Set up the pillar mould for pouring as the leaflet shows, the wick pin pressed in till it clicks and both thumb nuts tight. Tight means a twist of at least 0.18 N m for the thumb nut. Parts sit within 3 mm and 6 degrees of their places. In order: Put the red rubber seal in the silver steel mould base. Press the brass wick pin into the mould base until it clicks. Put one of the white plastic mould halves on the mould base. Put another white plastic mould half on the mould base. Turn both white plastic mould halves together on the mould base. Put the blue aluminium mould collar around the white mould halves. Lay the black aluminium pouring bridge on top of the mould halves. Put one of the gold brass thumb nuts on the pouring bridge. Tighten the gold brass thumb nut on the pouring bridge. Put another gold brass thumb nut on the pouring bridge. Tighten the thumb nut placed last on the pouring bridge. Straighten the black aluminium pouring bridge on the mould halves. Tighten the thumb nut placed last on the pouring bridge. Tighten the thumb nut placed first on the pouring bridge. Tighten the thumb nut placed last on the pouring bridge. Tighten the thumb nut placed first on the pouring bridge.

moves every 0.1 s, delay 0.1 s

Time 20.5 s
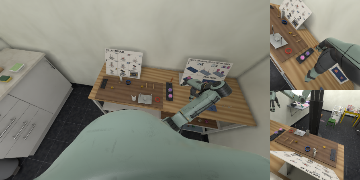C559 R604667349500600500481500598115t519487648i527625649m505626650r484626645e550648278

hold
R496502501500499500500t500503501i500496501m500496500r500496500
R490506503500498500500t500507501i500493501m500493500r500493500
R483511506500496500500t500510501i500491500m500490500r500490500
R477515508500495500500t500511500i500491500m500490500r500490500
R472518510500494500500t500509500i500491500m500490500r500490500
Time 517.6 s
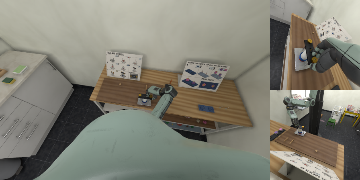C559 R541710361498600504429496570034t519530648i531582650m508582650r487548577e519662271

Rm501500500
hold
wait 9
R500500500500497500500
R500500500500493500500
R500500500500489500500
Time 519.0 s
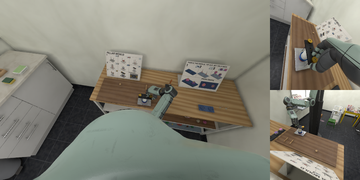C559 R541710361498600504428496569033t519530648i531582650m509582650r487549579e519662272

R500500500499485500500
R501500500499483500500
R501500501500482500500
R501500501500482500500
R500500500500482500500
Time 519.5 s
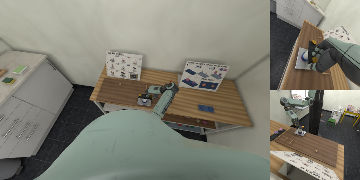C559 R542710361497600503411496546033t519530648i531582650m509582650r487549579e524658279

R500500500499482500500
R500500501499482500500
R500500501500483500500
R500500500500485500500
R500500500499488500500
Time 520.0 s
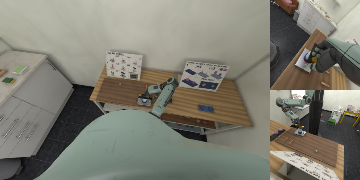C559 R542710361496600501401496513033t519530648i531582650m509582650r487549579e529653289

R500500500499491500500
R500500500500495500500
hold
hold
Rt500501500i500498500m500498500
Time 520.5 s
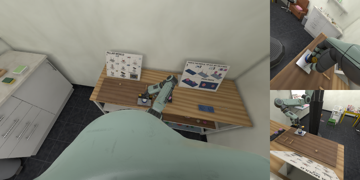C559 R541710361496600500400496499033t519530648i531582650m509582650r487549579e530651293

Rt500505500i500495500m500495500
Rt500508500i500492500m500492500
Rt500510500i500490500m500490500
Rt500504500i500494500m500495500
R500500500t500505500i500495500m500501500
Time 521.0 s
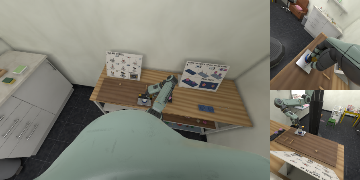C559 R542710361496600500400496499017t519538649i531574650m509574650r487549579e530651293

Rt501509497i499495498m499495498r500500499
Rt502519494i498491497m499489496r500500496
R500501500500503500500t503526490i498487495m499485494
R499500499500519500500t503524491i498488496r500500496
R499500498500536499500t503523492i498489496r500500497
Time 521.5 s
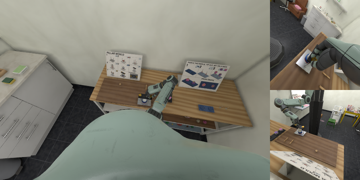C559 R542710361496600500400496505010t519541648i531569649m508572650r487549576e530651293

R498500497501544500500t504521493i497490497m500489496r500500497
R498501498501546500500i497491497r500501497
R498500498501544500500t507518494i498493497m500490495r500501497
R498501499501529500500t506517495i498492497m499489495r500501497
Rt505515496i499494498m499489496r500501497
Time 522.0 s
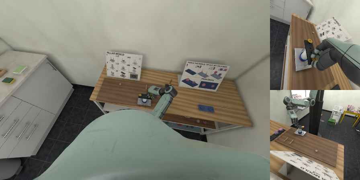C559 R542710361498600503433496574010t516541648i531567649m508574651r487550571e519662272

R500501501
Rr500501498
Rt503515496m500490496r500501499
Rt503513496i498496499
Rt502508498i499497499m500494497
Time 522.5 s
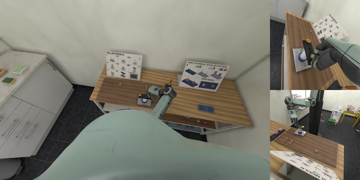C559 R541709361498600504436496577010t518541648i531567649m508573651r487551567e517663269

Rt500502500i500499500m500498500
Rt499500500i500501500m500501500r500499501
Rt499499500i500502500m500501500
Ri500503499m500501499r500499502
Rt501499500i499504500m500501499r500499502
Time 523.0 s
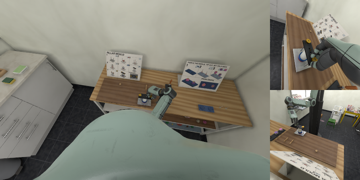C559 R541709361498600504436496577016t518538649i532569649m508576652r487550568e517663269

Rt501497499i499506500m500503499r500499503
Rt501494500i499509501m500505500r500499506
Rt501494500i500508500m501505499r500499507
Rr500499506
Ri500503500r500500504
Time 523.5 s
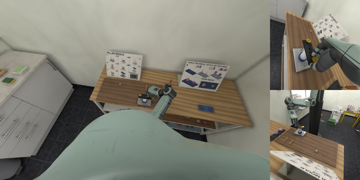C559 R541710361498600504436496577031t519531649i531580650m508582650r487549576e517663269

hold
hold
Rr500500501
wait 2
R500500500500497500500
R500500500500494500500
R500500501500490500500
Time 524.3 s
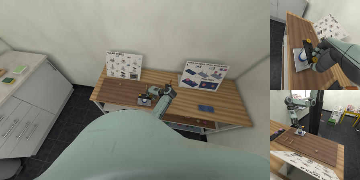C559 R541710361498600504435496576033t519530649i531582650m508583650r487549580e517663269

R501500501500487500500
R501500500499486500500
R501499500499485500500
R500499501500484500500
R500500501500484500500
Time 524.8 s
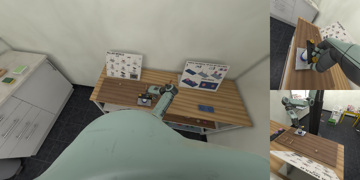C559 R541710361497600503419496558033t519530649i531582650m508583650r487549580e522660276

R500500500500484500500
R501500500500485500500
R501499501499485500500
R500499500499486500500
R500500500500490500500
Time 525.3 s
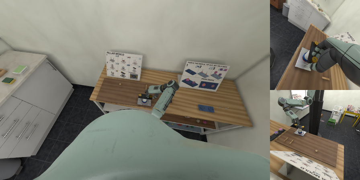C559 R542710361497600502405496531033t519530649i531582650m508583650r487549580e527656284

R500500500500493500500
R500499500500496500500
hold
R500500500
hold
Rt500502500i500499500m500499500
Rt500505500i500496500m500495500
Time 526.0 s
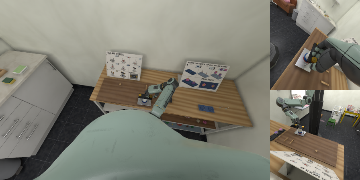C559 R542710361496600502402496519033t519530649i531582650m508582650r487549580e528654287

Rt500509500i500492500m500492500
Rt500510500i500490500m500490500
Rt500502500i499500500m500499500
Rt501511496i499498498m499496497r500500498
Rt502522492i498493497m499491495r500500496
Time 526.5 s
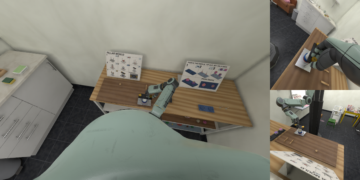C559 R542709361496600502402496519022t519536649i531576650m509577650r487549580e528654287

Rt503526490i499490496m499489494
Rm500489495r500500496
Rt502525491i498488496m500487495r500500497
Ri498489497r500500497
Rr500501497
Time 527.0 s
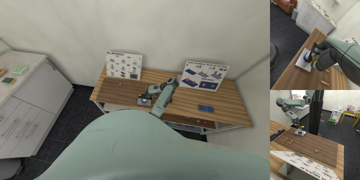C559 R542710361496600502402496519018t520538648i531575649m508576649r487549574e528654287

hold
Rr500501497
R499499500500503500500
R499500500500507500500r500501497
R499500500500509500500
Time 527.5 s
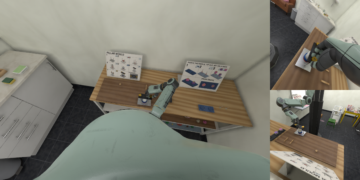C559 R542710361496600501403496523018t519538648i531575649m509576649r487550569e528654287

R499500500500510500500
R499500500500510500500
R499499500500509500500
hold
Rt507525491i498491497r500501500
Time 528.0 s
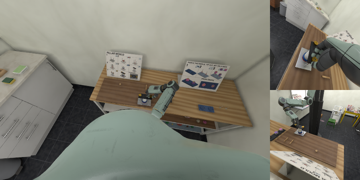C559 R542710361497600502408496538018t516538648i531573649m509577649r487551568e525657282

hold
hold
R499500501500504500500
R499500501500508500500
R499499500501510500500t508526491
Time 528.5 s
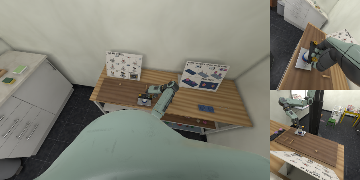C559 R541710361497600502409496542018t516538648i530573649m509576649r487552568e525657281

R499499500501511500500
R499499500500510500500
R500499501500509500500t511526491m498486494
hold
hold
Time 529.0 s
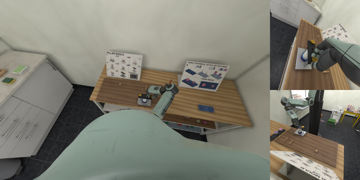C559 R541710361497600503417496556018t517538648i530573649m508576649r487552568e522660276

R500499500500501500500t507520494i499493498m500490496
Rt502507499i500498500m500497499
Rt499500500i499500500m500501500
Rt500499500i500501500
Rm500501500
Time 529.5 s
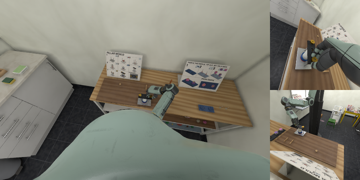C559 R542710361497600503418496557021t516536648i530574649m508578650r487552568e522660276

Rt501500500i500501500
Rt501498500i500503500m500503500
Rt502494500i500506500m500505500r500499503
R499500500t502494500i500507500m500504500r500499506
Rt502497500i500504500m500501500r500499506
Rr500499506
Ri500500501r500498505
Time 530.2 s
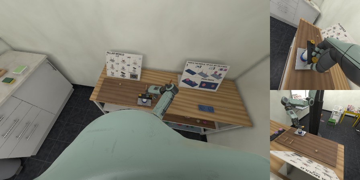C559 R541709361497600503418496557034t518530648i531582649m508583650r487550573e522660276

Rr500498505
hold
hold
R500497500t501498500i500501500m500502500
R500494500500501500500
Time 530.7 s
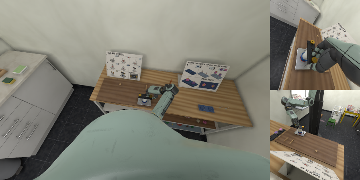C559 R541709361497600503418496557033t519530648i531582650m508582650r487548579e522660276

R500490500500502500500
R499487500500502500500
R498487501500502500500
R495489501500503500500
R490494501500504500500
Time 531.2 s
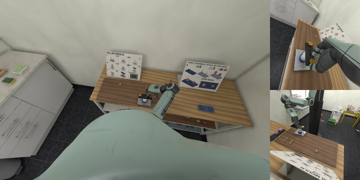C559 R541704361497600503420496560036t520528648i531583650m508584650r487548580e522660276

R485499502500504500500
R483500503500503500500
R484499503500503500500
R484500503500504500500
R483500503500504500500
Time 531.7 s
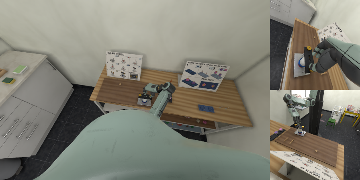C559 R534702362497600503424496565036t520528648i531583650m508584650r487548580e517662273

R483500501500504500500
R483500502501504500500
R482500502501504500500
R483500502500504500500
R484501502500504501500
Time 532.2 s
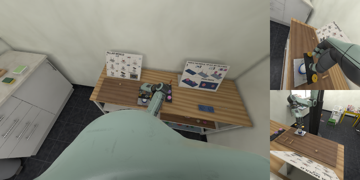C559 R524702364498600503430496571036t520528648i531583650m508584650r487548580e512663268

R484502502500504501500
R486504501500504500500
R491506501501503500500
R495510500501503500500
R498513500
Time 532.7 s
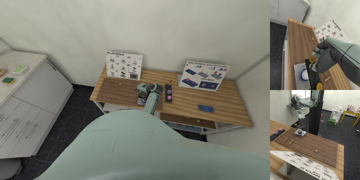C559 R517704364498600503435496576036t520528648i531583650m508584650r487548580e509664265

R499511500500501500500
R500508500
hold
R500501500
hold
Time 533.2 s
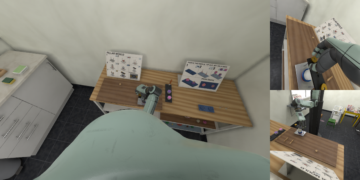C559 R516709364498600503437496577036t520528648i531583650m508584650r487548580e508665263

R500500500
R500500500500501500500
R500500500500505500500
R499499499500508500500
R499499499500506500500
hold
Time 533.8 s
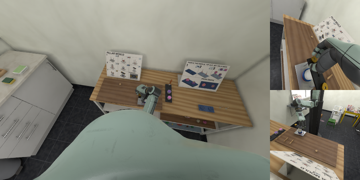C559 R516709364498600503442496581036t520528648i531583650m508584650r487548580e507665261

hold
hold
Rt500503500i500495500m500497500
Rt500507500i500492500m500493500
Rt500510500i500489499m500490500
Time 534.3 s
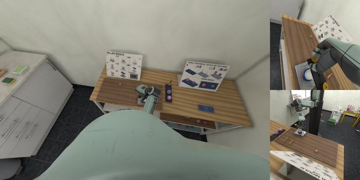C559 R516709364498600504443496582035t520529648i531582650m508583650r487548580e507665261

Rt500511500i500493499m500489500
Rt500500499i500498499m500499499
Rt501507497i499495498m500496497r500500498
Rt502518494i498490497m500492495r500500496
Rt502524492i498487496m499488495
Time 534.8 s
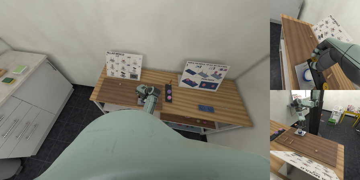C559 R516709364498600504443496582021t520536648i531575650m508577650r487548579e507665261

Rt502519494i498489497m499490496r500500496
Rt501515496i498490497m500491497r500500497
Rr500500497
Rr500501497
Rr500501497
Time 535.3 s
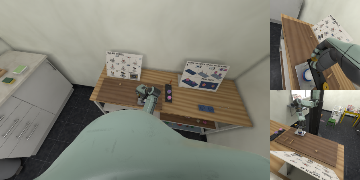C559 R516709364498600504443496582018t520538648i531574650m508577650r487548573e507665261

R500500500500502500500
R500500500500505500500t502518494i498489497m500489496r500501497
R500499500501508500500t501517495i498490497m500491497
R500499500501512500500t501516495r500501498
R500500500500514500500t502516495i498491497r500502499
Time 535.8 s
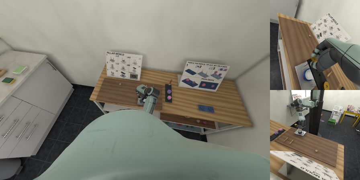C559 R516709364499600504449496586018t519538648i531573650m508576650r487550569e506665259

R501500501500513500500
R501500501500512500500t505517495i498490497m499490496
R501500500500510500500t505519494m499489496
R501500500501507500500t505522493i498489496m499488495
Rt505524491i498487495m499487494
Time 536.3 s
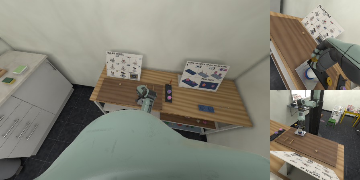C559 R516709365499600504471496595018t518538648i531573650m508576650r487552568e504666254

hold
hold
R501500500500504499500
R501500500500508499500
R501500500500511500500
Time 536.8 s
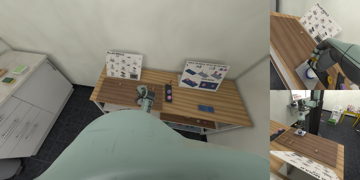C559 R516709364500600505475495597017t519538647i532572650m508576649r487552568e503666252

R501500500500514500500
R501500500500516500500
R501500500500516500500t505521493i497489496m500489495
R501500500500514500500t505522493i497488496m500488495
R500500500500511500500t505524492i497487496
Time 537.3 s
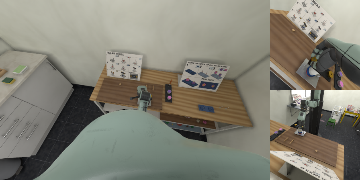C559 R516709365501600505501495600017t519538647i532573650m508576649r487552568e502666248

hold
hold
hold
R501500500500504500500
R501500500500509500500
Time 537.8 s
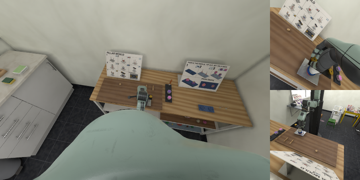C559 R516709365501600505511495599017t519538648i531573650m508576649r487552568e502666247

R500500500500513499500
R500500500500515499500t507524492i497487495m499488495
R500500500500516500500
R500500500500517500500
R500500500500517500500t506521493i497488496m499489496
